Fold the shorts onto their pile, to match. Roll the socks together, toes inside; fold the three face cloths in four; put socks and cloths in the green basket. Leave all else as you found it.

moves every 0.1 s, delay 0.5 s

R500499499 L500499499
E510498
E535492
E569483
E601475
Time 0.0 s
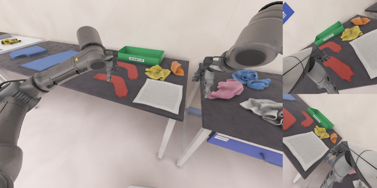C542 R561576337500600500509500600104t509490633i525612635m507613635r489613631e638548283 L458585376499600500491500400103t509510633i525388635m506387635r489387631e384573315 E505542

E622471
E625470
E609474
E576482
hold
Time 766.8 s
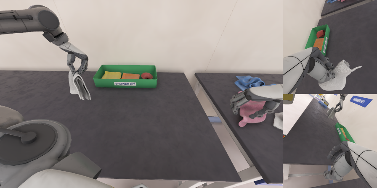C542 R604592316500600501414500550040t514523634i525579635m506579635r489580631e648537221 L419574365471594480424465446001t516464635i526448635m507446637r488448632e367519288 E529541

L513494507499511501500t506455477
L509495505500508500500t506455477
L506497502500506500500t506455477
Lt506455477
Lt506455477
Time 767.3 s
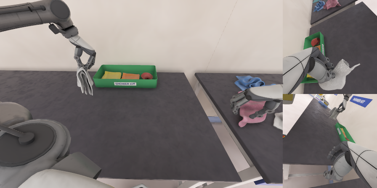C542 R604592316500600501414500550040t514523634i525579635m506579635r489580631e648537221 L426570371464593487414462467001t516464635i526448635m507446637r488448632e371522301 E529541

Lt506455477
Lt506455477
Lt506455477
Lt506455477
L500499499t506455477
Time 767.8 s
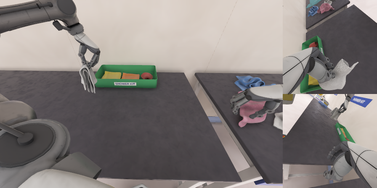C542 R604592316500600501414500550040t514523634i525579635m506579635r489580631e648537221 L430568374462592492410461479001t516464635i526447635m507446637r488448632e373524307 E529541

Lt506455477
Lt506455477
Lt506455477
Lt506455477
Lt506455477
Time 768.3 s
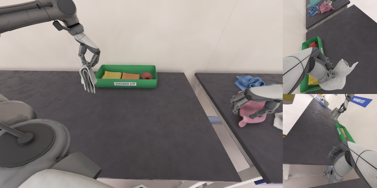C542 R604592316500600501414500550040t514523634i525579635m506579635r489580631e648537221 L430568374462592492410461479001t516464635i526447635m507446637r488448632e373524307 E529541

Lt506455477
Lt506455477
Lt506455477
Lt506455477
L501498503500501501500t506455477
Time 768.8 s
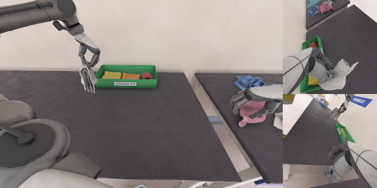C542 R604592316500600501414500550040t514523634i525579635m506579635r489580631e648537221 L430568374462592492410461479001t516464635i526447635m507446637r488448632e373524307 E529541

L502496510500502501500t506455477
L504495518500504501500t506455477
L504495524500505502500t506455477
L505496527500505503500t506455477
L505496528500505502500t506455477
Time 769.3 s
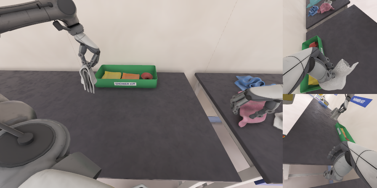C542 R604592316500600501414500550040t514523634i525579635m506579635r489580631e648537221 L430568374462592492410461479001t516464635i526447635m507446637r488448632e373524307 E529541

L505496529500506502500t506455477
L505497529500506502500t506455477e524505528
L506498529500505503500t506455477
L506498528500505503500t506455477
L505499528501505503500t506455477
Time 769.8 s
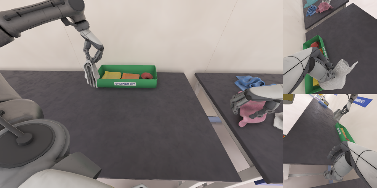C542 R604592316500600501414500550040t514523634i525579635m506579635r489580631e648537221 L431566386459591494410459486001t516464635i526447635m507446637r488448632e379527317 E529541

L505499529501505502500t506455477
L505499530501504502500t506455477
L505501532500503503500t506455477
L505503533501503503500t506455477
L505504533t506455477
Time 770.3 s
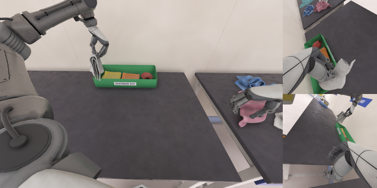C542 R604591315500600501414500550040t514523634i525579635m506579635r489580631e648537220 L434565402456590496411455494001t516464635i526447635m507446637r488448632e390530331 E529541

L504505530501502502500t506455477
L504506526501502503500t506455477
L504509521501502503500t506455477
L504513515501502502500t506455477
L503518510t506455477
